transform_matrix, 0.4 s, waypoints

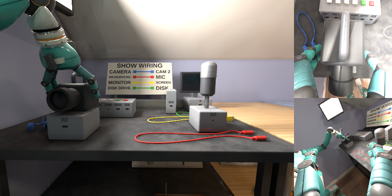R 252 -366 1069, 70 71 -7, 63 -67 -40, 126, tips 0 -75 146, 12 74 147, -12 74 147. L 624 27 901, 50 -20 -84, -37 -93 0, 103, tips 0 61 146, 12 -59 147, -12 -60 147. Base. Camera 178 -32 937, 93 -35 -12, -35 -94 0
right matrix: 0.331 0.628 0.705 0.252 -0.240 -0.666 0.706 -0.366 0.913 -0.402 -0.070 1.069; gripper: 0.126; thumb: 0.000 -0.075 0.146; index: 0.012 0.074 0.147; middle: -0.012 0.074 0.147
left matrix: 0.780 -0.374 0.502 0.624 -0.316 -0.927 -0.201 0.027 0.540 -0.002 -0.841 0.901; gripper: 0.103; thumb: 0.000 0.061 0.146; index: 0.012 -0.059 0.147; middle: -0.012 -0.060 0.147
base: 0.000 0.000 0.000

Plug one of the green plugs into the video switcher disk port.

right matrix: 0.330 0.628 0.704 0.252 -0.239 -0.666 0.706 -0.366 0.913 -0.402 -0.070 1.069
left matrix: 0.780 -0.374 0.501 0.617 -0.316 -0.927 -0.201 0.030 0.540 -0.002 -0.842 0.913; gripper: 0.104; index: 0.012 -0.060 0.147
